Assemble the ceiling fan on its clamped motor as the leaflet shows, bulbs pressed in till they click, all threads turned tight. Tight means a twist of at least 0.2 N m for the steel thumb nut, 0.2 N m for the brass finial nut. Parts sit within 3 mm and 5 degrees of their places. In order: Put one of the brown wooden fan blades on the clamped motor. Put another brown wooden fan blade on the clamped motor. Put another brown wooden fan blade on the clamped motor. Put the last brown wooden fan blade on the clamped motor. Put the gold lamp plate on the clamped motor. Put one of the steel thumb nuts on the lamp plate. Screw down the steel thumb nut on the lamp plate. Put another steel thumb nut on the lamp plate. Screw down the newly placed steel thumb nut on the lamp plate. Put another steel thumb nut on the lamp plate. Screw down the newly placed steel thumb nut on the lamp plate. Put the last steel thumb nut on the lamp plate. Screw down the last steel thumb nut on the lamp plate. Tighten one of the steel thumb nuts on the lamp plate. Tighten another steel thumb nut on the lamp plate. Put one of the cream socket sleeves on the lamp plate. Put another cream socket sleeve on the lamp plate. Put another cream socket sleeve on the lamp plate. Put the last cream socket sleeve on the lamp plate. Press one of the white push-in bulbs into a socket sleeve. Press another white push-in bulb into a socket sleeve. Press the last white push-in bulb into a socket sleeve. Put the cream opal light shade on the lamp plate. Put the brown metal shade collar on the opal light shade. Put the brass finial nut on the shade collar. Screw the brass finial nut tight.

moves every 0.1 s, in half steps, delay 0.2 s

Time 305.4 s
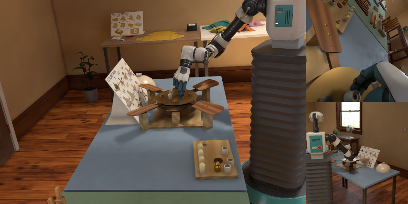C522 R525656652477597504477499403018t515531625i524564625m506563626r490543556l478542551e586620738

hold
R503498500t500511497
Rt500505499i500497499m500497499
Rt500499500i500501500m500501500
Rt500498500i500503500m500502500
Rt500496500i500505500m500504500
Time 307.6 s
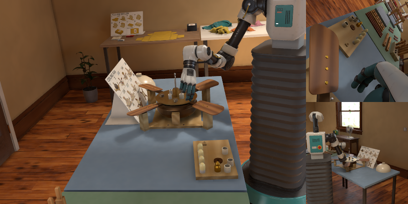C522 R533652625475597503507505400033t515523625i524571625m506571626r490541566l479539559e592630701

R535540414492462500500
R529536431493470502500
R520524456496480502500
R509510481
hold
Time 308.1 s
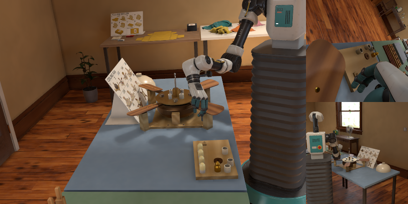C522 R541663601477597489545500410033t515523625i524571625m506571626r490541566l478539559e596627679

hold
hold
R503496500
hold
B503505498
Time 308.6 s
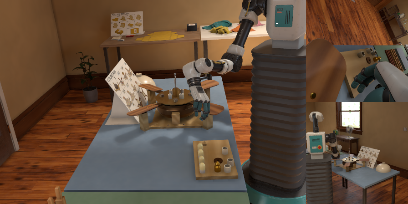C522 R542665598478597488548500412033t515523625i524571625m506571626r490541566l478539559e596626677

B507512495
B511521492
B515529489
B520537486
B524543483
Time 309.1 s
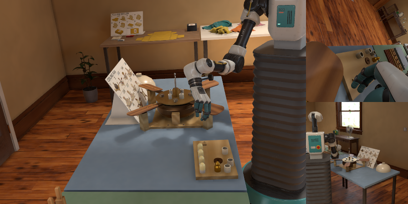C522 R543665595477597488546499411033t515523625i524571625m506571626r490541566l478539559e599626673

B528549481
B530553480
B532558478
B534562476
B536563476
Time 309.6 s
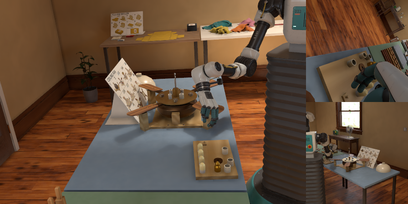C522 R549665577477597489540500408033t515523625i524571625m506571626r490541566l478539559e609626653

B536564476
B536563475
B534561476
B533559477
B531555479
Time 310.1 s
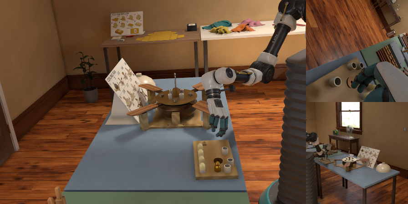C522 R555665553476597492532500405033t515523625i524571625m506571626r490541566l478539559e621626625

B528550480
B524544483
B521538485
B517531488
B512522492
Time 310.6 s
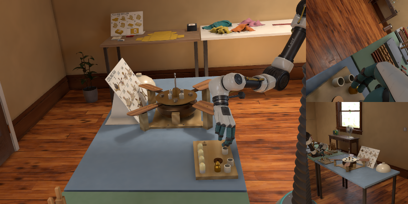C522 R558665534475597493525500403033t515523625i524571625m506571626r490541566l478539559e629626600

B508514495
hold
hold
hold
hold
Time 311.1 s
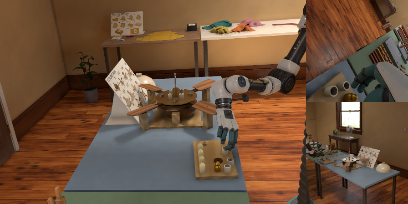C522 R559665528475597494523500403033t515523625i524571625m506571626r490541566l478539559e632626590

hold
hold
hold
hold
hold
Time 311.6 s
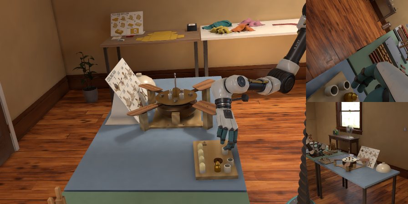C522 R559665528475597494523500403033t515523625i524571625m506571626r490541566l478539559e632626590

R502502480500492500500t500499500i500501500
R502506458500482500500
R501502441500476500500
R501500441501476501500
R503512459500484503500
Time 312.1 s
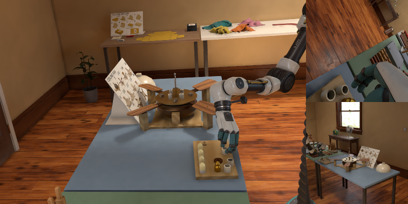C522 R558666523476597492531500405034t515522625i524572625m506571626r490541566l478539559e630624586

R502524483
R503520500
R503504500500500500500
R503498500
hold
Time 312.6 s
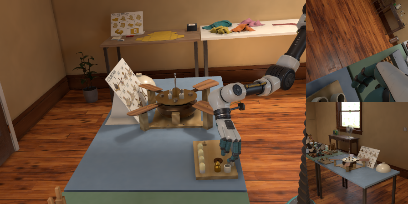C522 R558670516476597490540500408035t515522625i524572625m506571626r490541566l478539559e627618579

R503502500
R503522500
R501546501
R503550500499500499500
R503542500
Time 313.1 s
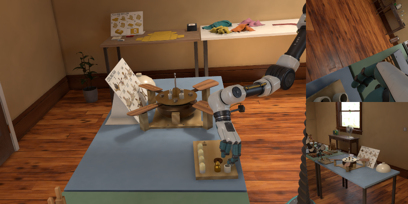C522 R558674516476597490540500408035t515522625i524572625m506571626r490541566l478539559e627618578

R501522501
hold
R503496500
hold
hold
hold
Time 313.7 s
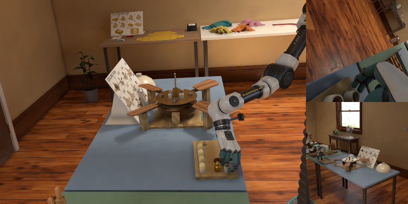C522 R558681516477597489540500408035t515522625i524572625m506571626r490541566l478539559e625616578

Rt500512500i500488500m500488500
Rt500505499i500498500m500497499
Rt500510498i499496499m500495498r500500498l501501498
Rt500501499i500496499m500497499r500499500l501500500
Rt500505499
Rt501508498i500494499m500494499r500500498l500500498
